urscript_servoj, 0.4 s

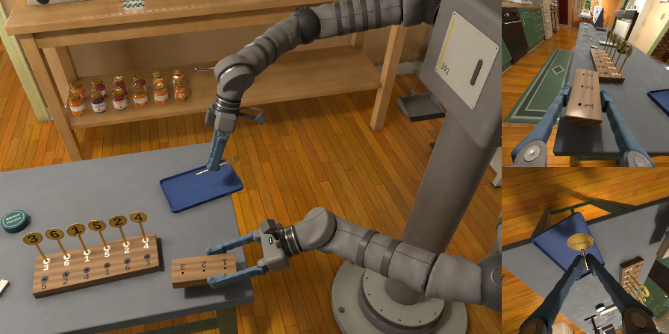R joints 75 21 -77 72 -136 85 28, 699 -56 908, 30 22 -93, 2 97 23, 3. L joints 51 45 -74 94 4 -51 -84, 734 244 884, 94 -6 -34, -6 -100 -1, 59. Camera 740 779 1693, -12 -71 -69, -98 18 -2
servoj([1.3084, 0.3606, -1.3375, 1.2543, -2.3702, 1.4890, 0.4928]) # right
rq_move(248) # right
servoj([0.8827, 0.7863, -1.2846, 1.6446, 0.0660, -0.8901, -1.4602]) # left
rq_move(134) # left

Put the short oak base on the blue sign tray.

servoj([1.3244, 0.2822, -1.1670, 0.9760, -2.1311, 1.6410, 0.6041]) # right
rq_move(255) # right
servoj([0.9815, 0.7564, -1.3562, 1.6947, 0.1678, -0.8587, -1.6106]) # left
rq_move(154) # left
